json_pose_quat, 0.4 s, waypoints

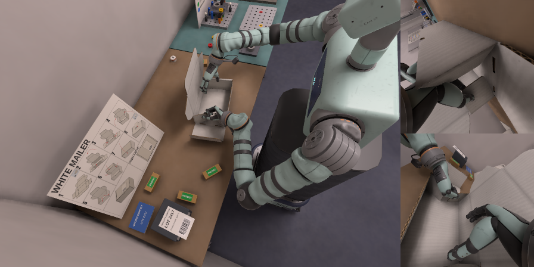R 484 -77 100, -1 0 -100, 44 90 -1, 75, tips 13 -5 104, 18 83 105, 4 83 105. L 476 70 55, 87 34 -35, -35 94 5, 0, tips 13 -39 103, 13 -48 106, 5 -38 53. Base. Camera 228 515 896, 25 -38 -89, -93 -34 -12
{"right": {"position": [0.484, -0.077, 0.100], "rotation": [0.003, -0.227, -0.974, 0.002], "gripper": 0.075, "thumb": [0.013, -0.005, 0.104], "index": [0.018, 0.083, 0.105], "middle": [0.004, 0.083, 0.105]}, "left": {"position": [0.476, 0.070, 0.055], "rotation": [0.559, -0.132, 0.810, 0.121], "gripper": 0.000, "thumb": [0.013, -0.039, 0.103], "index": [0.013, -0.048, 0.106], "middle": [0.005, -0.038, 0.053]}, "base": [0.000, 0.000, 0.000]}

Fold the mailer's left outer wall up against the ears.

{"right": {"position": [0.483, -0.056, 0.049], "rotation": [-0.001, -0.317, -0.948, 0.000], "index": [0.018, 0.082, 0.105], "middle": [0.004, 0.082, 0.105]}, "left": {"position": [0.476, 0.070, 0.053], "rotation": [0.559, -0.133, 0.809, 0.123], "thumb": [0.017, -0.070, 0.082], "index": [0.023, -0.009, 0.076]}}
